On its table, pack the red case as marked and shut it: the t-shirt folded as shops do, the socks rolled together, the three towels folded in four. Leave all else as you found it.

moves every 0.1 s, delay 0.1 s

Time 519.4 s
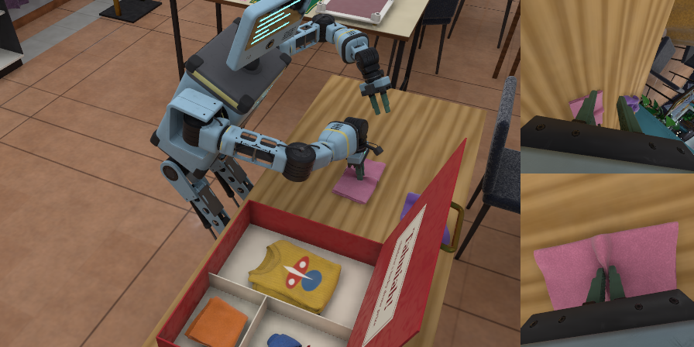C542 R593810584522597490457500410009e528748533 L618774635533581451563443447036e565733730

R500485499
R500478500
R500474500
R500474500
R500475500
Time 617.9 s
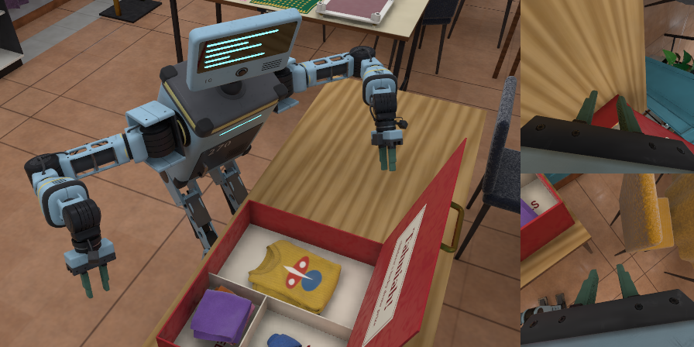C542 R395768427508591460425479437034e344738509 L605770547509582443535444425035e594730655

R501498502501502499500 L502497497499500503500
R502496504502505498500 L505494494497499506500
R505494507503507497500 L508490490496499509500
R507492510504509495503 L510487486495499512500
R508491510504511495500 L510485484494499514500
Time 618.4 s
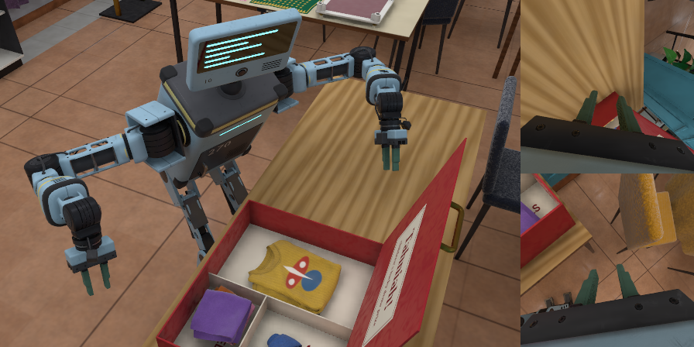C542 R396767429508592462420483442034e344737508 L607767545503580440541444428035e595730654

R508491510504511495500 L510485484493499514500
R508491510505511495500 L509486484493498514500
R509491510505511495500 L508486483494498514503
R510491510504511495500 L507487483494499514500
R510492510504510495503 L506487482494499514500
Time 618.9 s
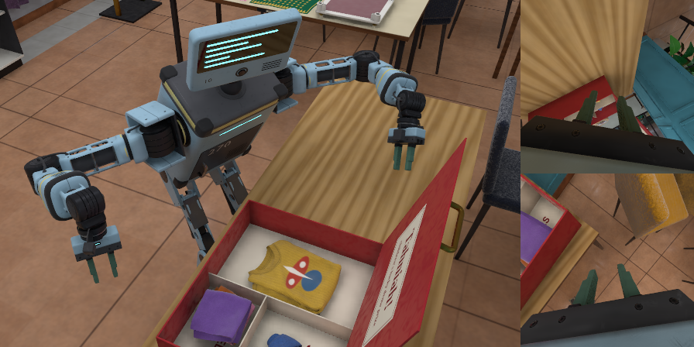C542 R400762435510594468409496459037e345737506 L612759536485570430557449436038e597730646

R510492510505510495500 L506487483494498514500
R511492511505511494500 L505487482493498514500
R511491511504511494500 L504488482493499514500
R511491511504511495500 L504488482494499514500
R512492511505511495500e503502493 L503488482494498514500
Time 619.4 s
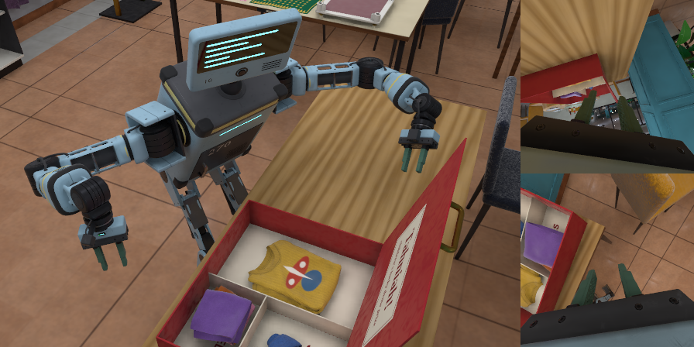C542 R406757441515595474403509479040e346736505 L615752526469554422571458443038e599733637

R512492510505510495500 L502489481494498514500e501503484
R512492510504510495500 L501489481494498514500
R513492511504511495500 L501487482493498513500
R514492511505511495500 L500490482493499514500
R515492511505510495500 L499490481494499514500
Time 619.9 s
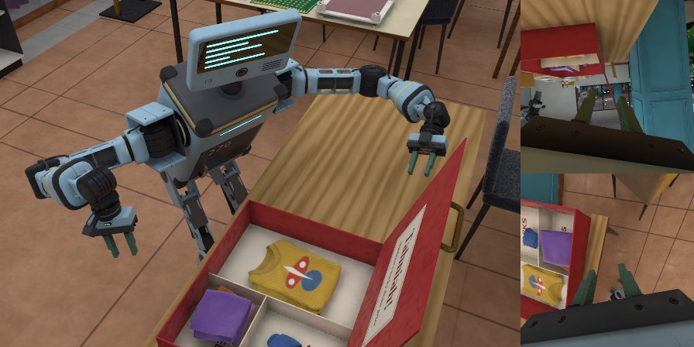C542 R412752447519596479402520501040e348736502 L617745516460535415582472450038e599735628

R516493511504510495500 L499490481494498514500
R516493511504511495500 L498489481494498514500
R517492511505511495500 L497489482494498514500
R518492510504511495500 L497490482493498514503
R519493510504511495500 L497491482493498514500
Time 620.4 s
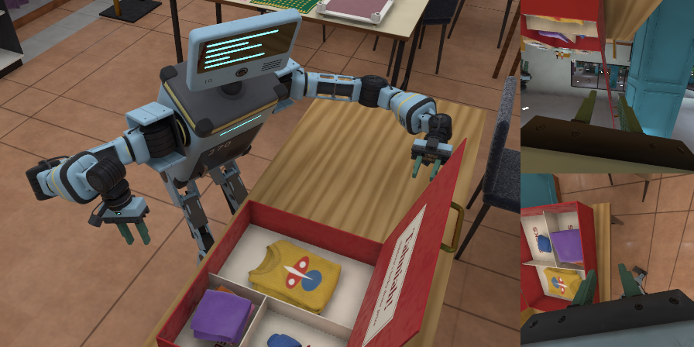C542 R421748454525595483407528523040e350734498 L616739505456512411589489455038e599740619

R519493510504510494500 L495490482494499514500
R514495508503508495500 L494490481494499514500
R509497506503505497500 L494491481494498514500
R505498503 L493492480494498514500
R502499501500501500500 L492492479493498514500
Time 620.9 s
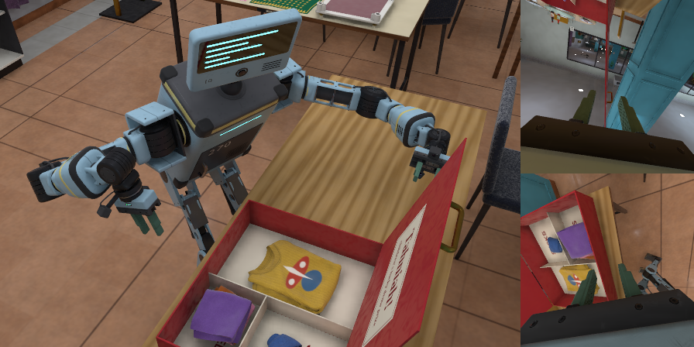C542 R430745459531594485415534540040e352733495 L614734495459490410590508458041e597746610

L491492478493498513500
L491493478494499513500
L493494482495499511500
L495496488497499507500
L498498495498499504500
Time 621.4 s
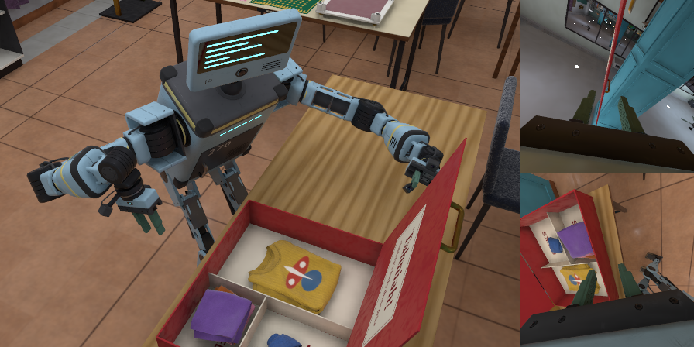C542 R430745459531594485415534541040e352733495 L610730483466470411587525458041e593753600

hold
hold
hold
L498498498500500500497
L496497495500500499500
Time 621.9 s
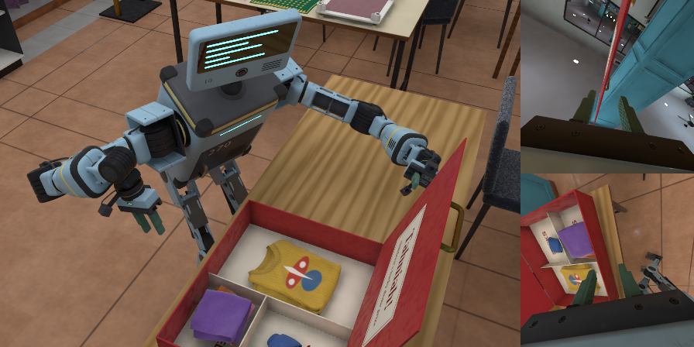C542 R430745459531594485415534541040e352733495 L609729482468467411587527458041e593755599

L494495491
L493494489
L492494488
L493495487500500499495
L493495487
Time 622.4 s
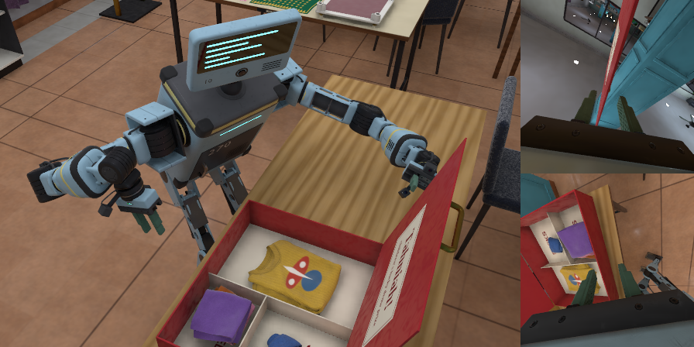C542 R430745459531594485415534541040e352733495 L606726476467467411587526458033e591753595

L494495487
L494495486
L495495487500500500497
L496496489
L498497493
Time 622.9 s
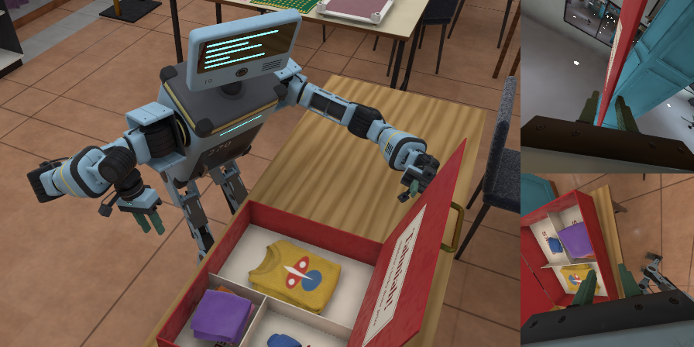C542 R430745459531594485415534541040e352733495 L603724469467467412587525458030e589750588

L499498497
L500500499
hold
L500500500500500500490
hold
hold
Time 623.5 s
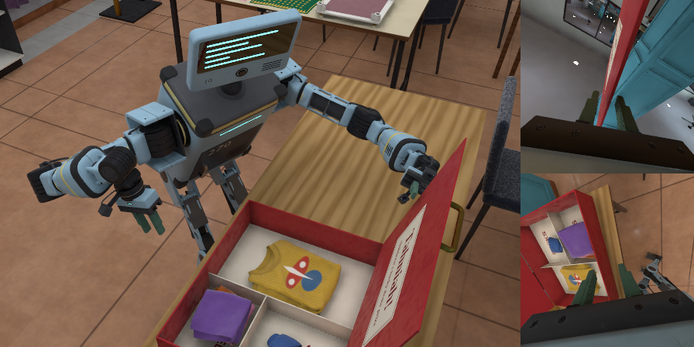C542 R430745459531594485415534541040e352733495 L602723468467467412587525458029e588749585

hold
L500500500500500500493
hold
hold
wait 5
L499500501
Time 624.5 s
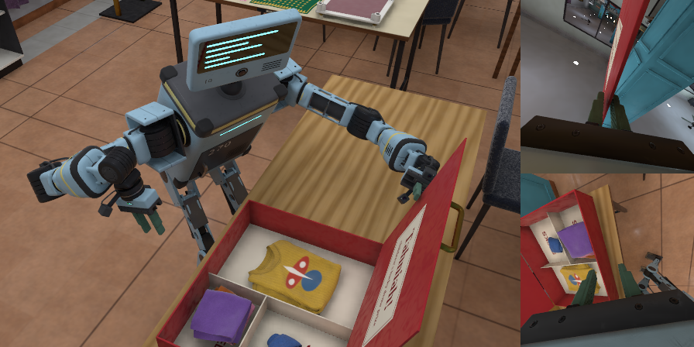C542 R430745459531594485415534541040e352733495 L602723468467467412587525458013e588749585

L498499502499500500500
L496499503499500499500
L493498503499500497500
L491498504498500495500
L489498506497500495500
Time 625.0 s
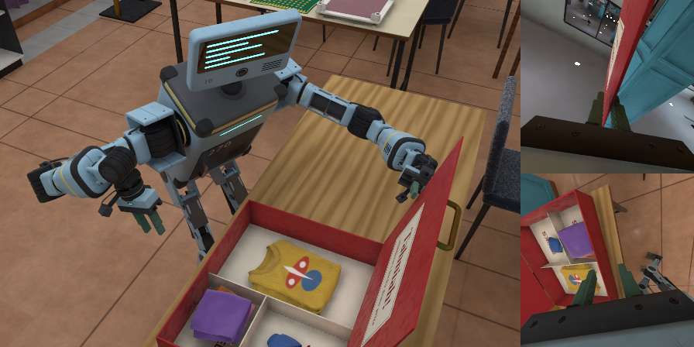C542 R430745459531594485415534541040e352733495 L600722469466467412588522458013e588750587

L488497506497500495500
L487498507497500494500
L487498507497500494500
L489498506497500495500
L491499505497501496500
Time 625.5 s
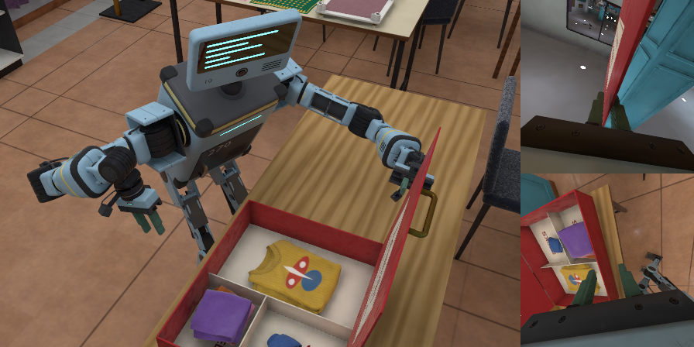C542 R430745459531594485415534541040e352733495 L593721472463466414590510457013e590753591

L493499504498501497500
L496500502499500498500
hold
L500500500
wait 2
L497500502500500498500
L493500504499500496500
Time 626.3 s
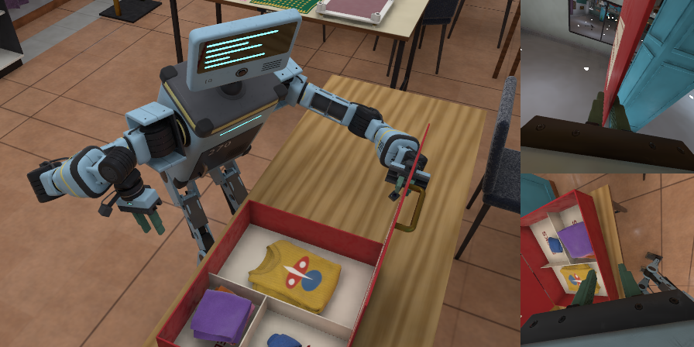C542 R430745459531594485415534541040e352733495 L591721473461465415590505457013e590754593

L490500505498500495500
L489500505497500495500
L488500506497501495500
L487500507497501494500
L486501508497500493500
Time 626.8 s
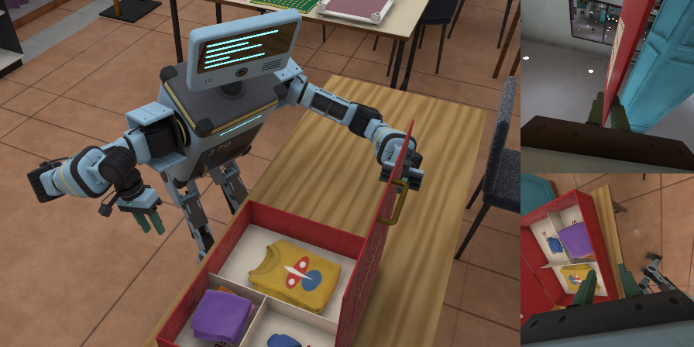C542 R430745459531594485415534541040e352733495 L586721476458466416590496456013e591755595

L484502508496500493500
L483502509496500493500
L483503509496500492500
L483504509495500491500
L482505509495500491500
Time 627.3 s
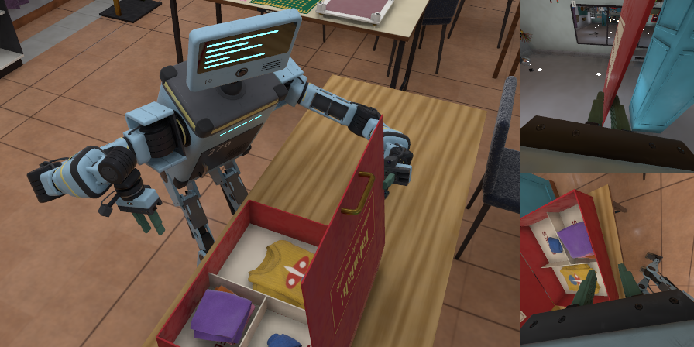C542 R430745459531594485415534541040e352733495 L577722480453467418588480457013e592758599

L480507510495500491500
L480508510495500490500
L480509510495500490500
L481509511495500490500
L480511511495500490500
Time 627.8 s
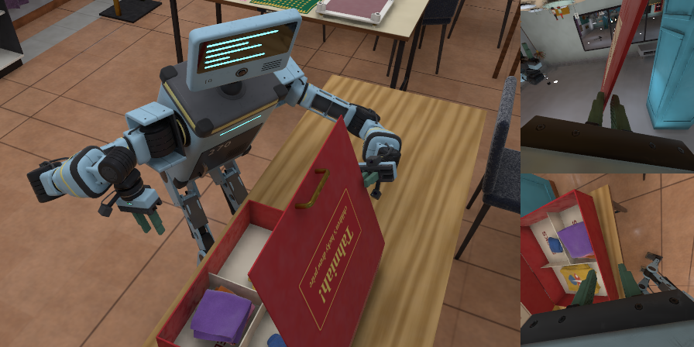C542 R430745459531594485415534541040e352733495 L565726485447469421583460460013e591763603

L480512511494500489500
L481513510494500489500
L481514510494500489500
L481516510495500489500
L482516509495501490500
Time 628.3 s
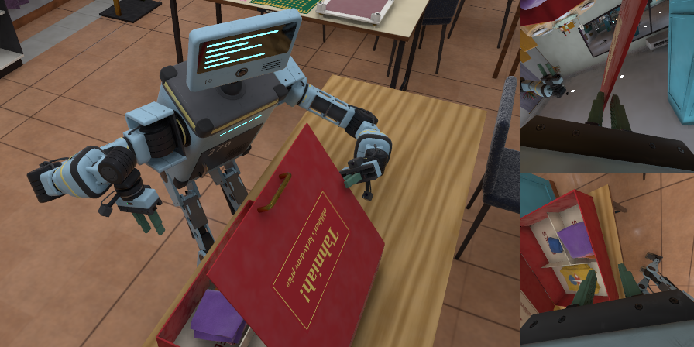C542 R430745459531594485415534541040e352733495 L554734491441473424572440465013e591767607

L483517509494501490500
L484518508494500490500
L485518508495500490500
L486518508495500490500
L487519507494500490500
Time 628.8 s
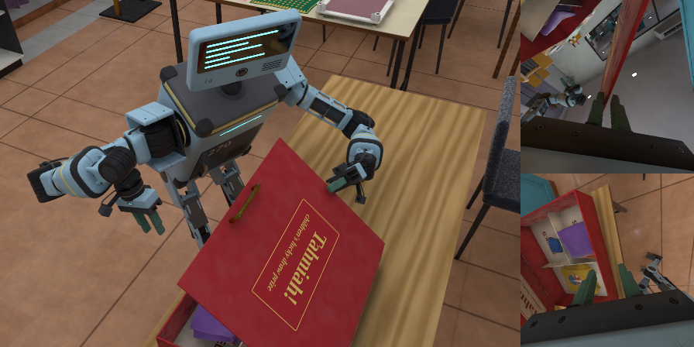C542 R430745459531594485415534541040e352733495 L545744495436479426558424472013e589772610

L488519506494500490500
L489519506495500491500
L490518505496500491500
L491518505496500492500
L492517504495500492500
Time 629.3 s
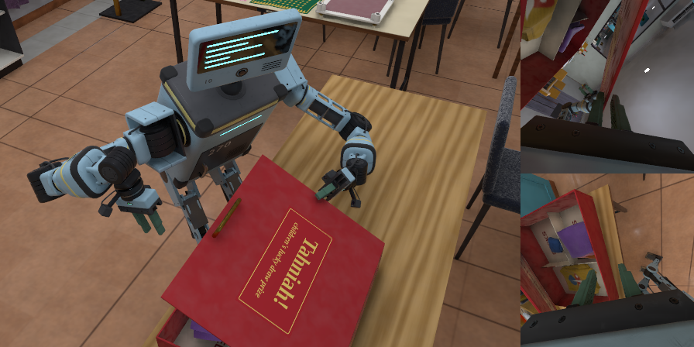C542 R430745459531594485415534541040e352733495 L538755498432485428542412479014e587776613

L493517504496501492500
L494515503496501493500
L495515503496500494500
L495514503497500494500
L496512502497500495500
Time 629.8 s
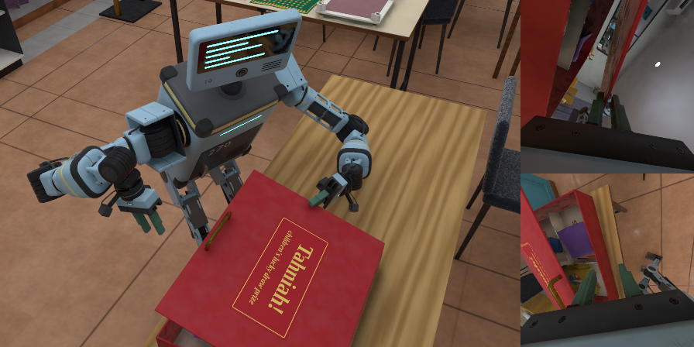C542 R430745459531594485415534541040e352733495 L535764500430490429528405486014e585780615

L496511502497500495500
L497510502498500496500
L498508501498500497500
hold
L499500500
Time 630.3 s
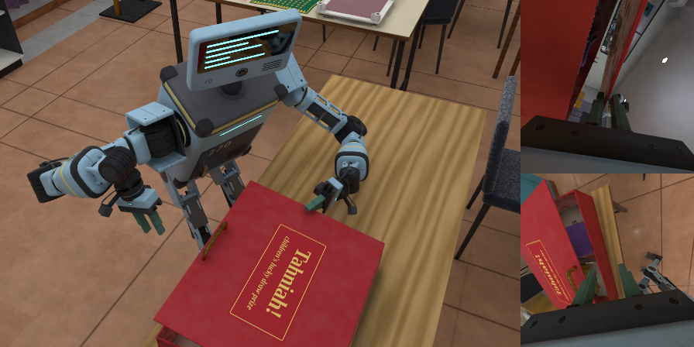C542 R430745459531594485415534541040e352733495 L533770501429493429519402490014e584782616

L499500500500500500500
hold
L500499500
R500500500
R504498500
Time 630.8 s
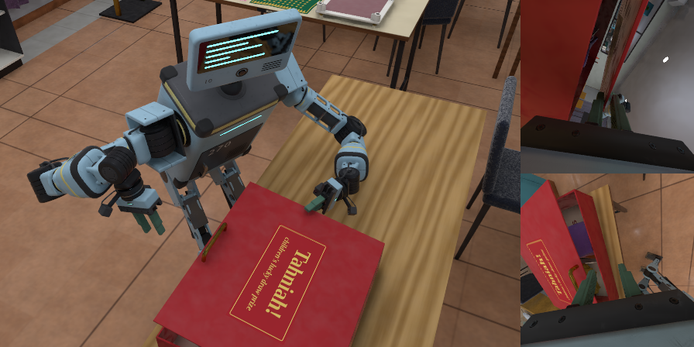C542 R430745459531594485415534541040e352733495 L533771501429493429519402491014e584782616

R510496501
R517494503501500501500
R522493504501500501503
R524494503
R524496503500500501504
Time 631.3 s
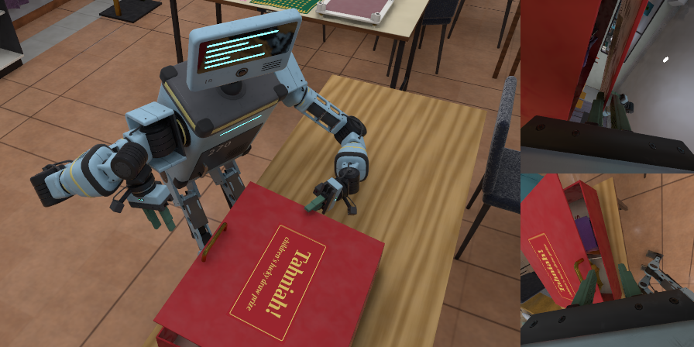C542 R439742461530594486415533541043e357731489 L533771501429493429519402491014e584782616

R523498503
R523499502501500501500e517492486
R523499502501500501500e517491486
R523500502500500501500e519492486
R523504502500500501500e518495487
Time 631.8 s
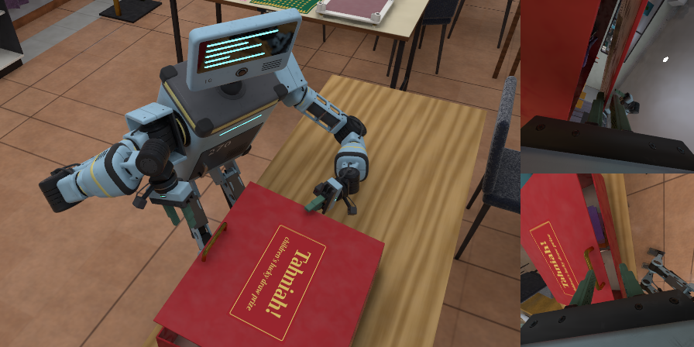C542 R452741463528595487414531542044e368726480 L533771501429493429519402491014e584782616

R523506501501500501500e518494488
R522509500501500501500
R521510500500500501500
R517509501500500501500
R512507501
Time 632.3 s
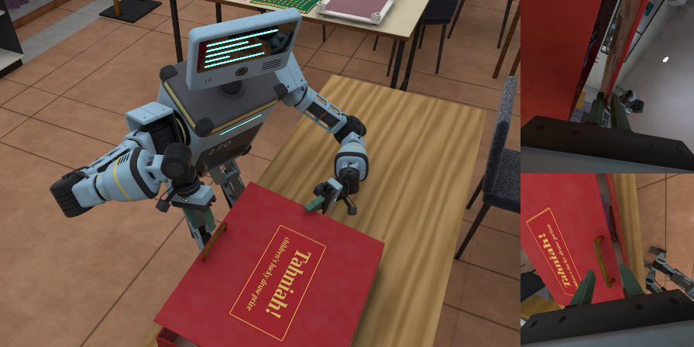C542 R464745464526596488414528542044e378724474 L533771501429493429519402491014e584782616

R506504500
R501501500500500500500
hold
hold
R501502500501500502500
R503505500502500503495
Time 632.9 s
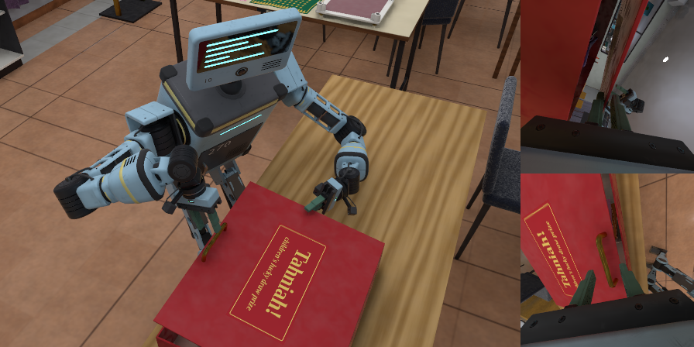C542 R466747464525596488414528542044e380724472 L533771501429493429519402491014e584782616

R506508500503500505500
R506510500503500507496
R505512499503500507500
R503513499503500505500
R502513499502500503500
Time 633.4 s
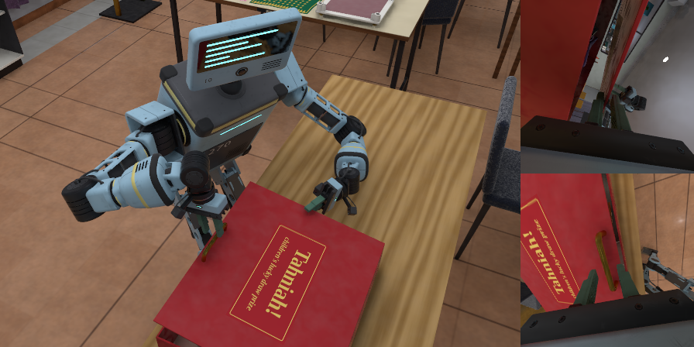C542 R469752464515599493411517543035e387724469 L533771501429493429519402491014e584782616

R502513499500500501497
R501510500
R500507500
hold
hold
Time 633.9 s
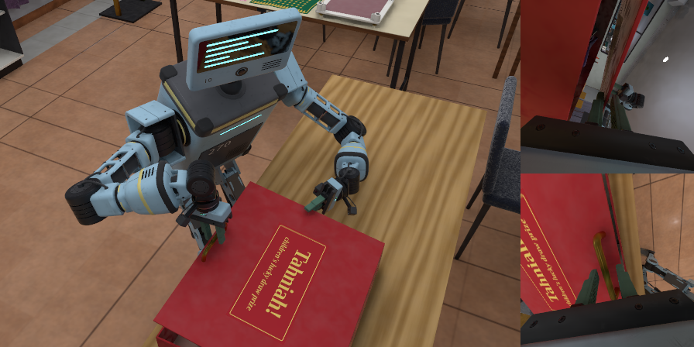C542 R470758463513599494411514543032e388725469 L533771501429493429519402491014e584782616

hold
R500500501500500500495
hold
R500500500500500500495
R500500500500500500495
hold
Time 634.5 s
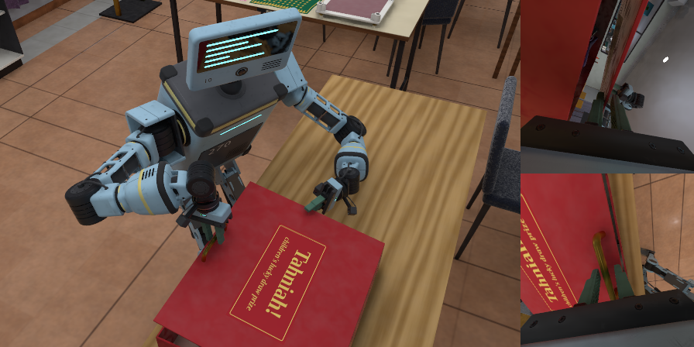C542 R470758463513599494411514543026e388725469 L533771501429493429519402491014e584782616

R500500500500500500495
hold
R500500500500500500495
hold
R499500501500500500497
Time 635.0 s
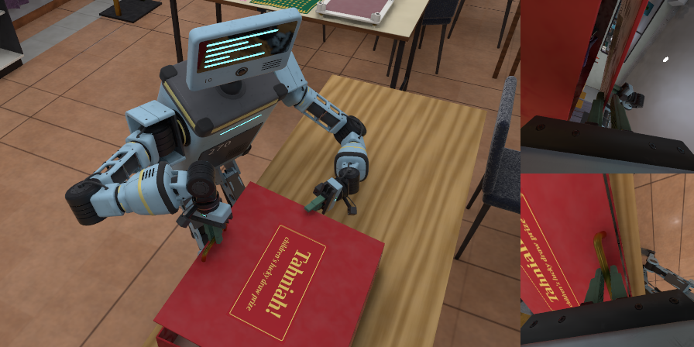C542 R470758463513599494411514543012e388726469 L533771501429493430519402491014e584782616

hold
R499499501500500500497
R499499501500500500497
R499499501500500500497
R499500501500501501497
R499500501500501501497
R499500501500501500505
hold
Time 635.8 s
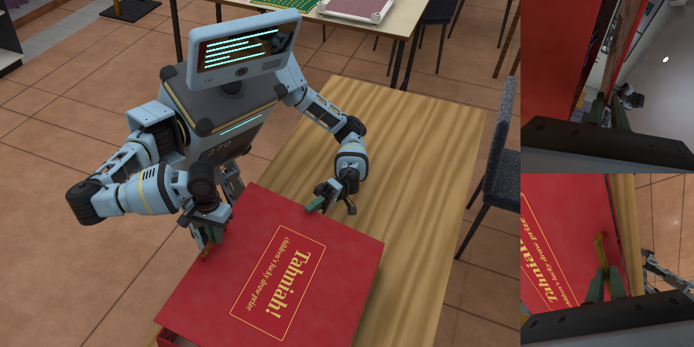C542 R470758463512599494411514542012e388726468 L533771501429493430519402490014e584782616

hold
L500500500500500500500
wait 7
R500499501 L500499500499500500507
L500498501499500501515
R500498501 L501499502
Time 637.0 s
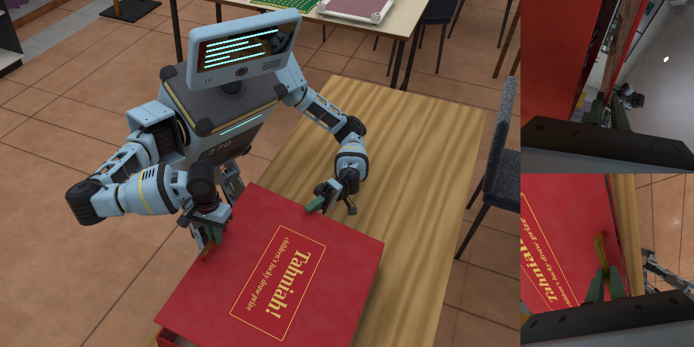C542 R470758463513599494411514542012e388726469 L533771501429493430518402491020e583782615

L503501504
L507501508
L512501512
L516501515
R500499501 L519502518
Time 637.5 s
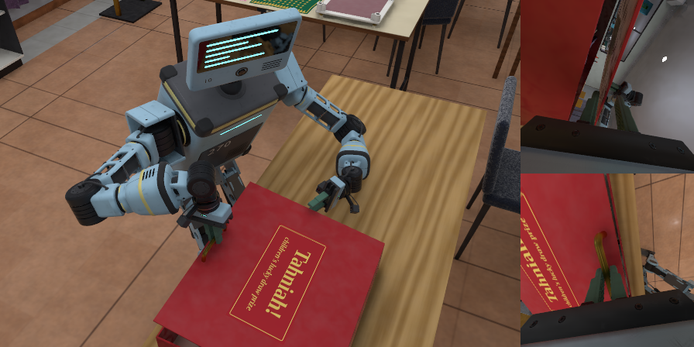C542 R470758463513599494411514542012e388726468 L536771504429492430519402491028e584782619

L520502520
L518502519
L511501511
L504500503
hold
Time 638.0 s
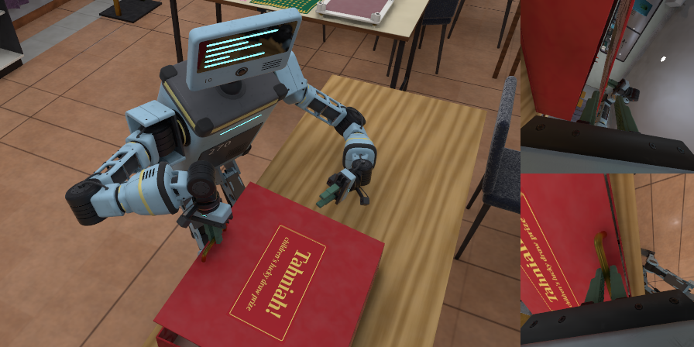C542 R470758463513599494411514542012e388726468 L545772513429492430519402491028e585781629

hold
R500500501501502500500 L502498503501500498503
R499502501 L504496506502499496504
R499506502 L507493509503498494500
R498509502 L509492512504498492500
